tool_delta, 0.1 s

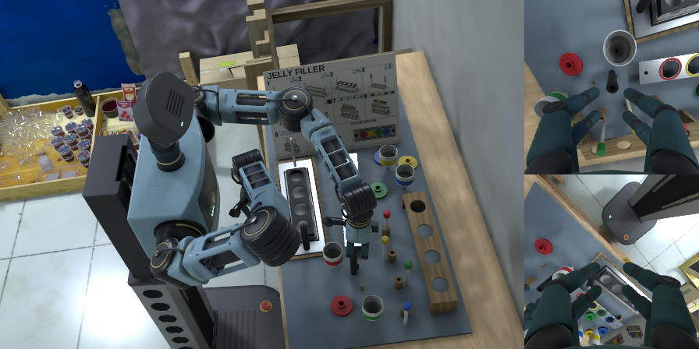R -190 1360 917, 0 100 1, -76 -1 65, 29, tips 18 -23 131, 19 23 131, -19 22 131, -19 -22 131. L 59 1446 853, -1 100 1, 19 0 98, 31, tips 18 24 131, 19 -24 131, -19 -24 131, -19 24 131. Base. Camera 1601, -11 79 61, 99 14 0

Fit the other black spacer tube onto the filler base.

R500500500500500500501t500500500i500500500m500500500r500500500 L499501503500499500501t500500500i500500500m500500500r500500500 B500500500
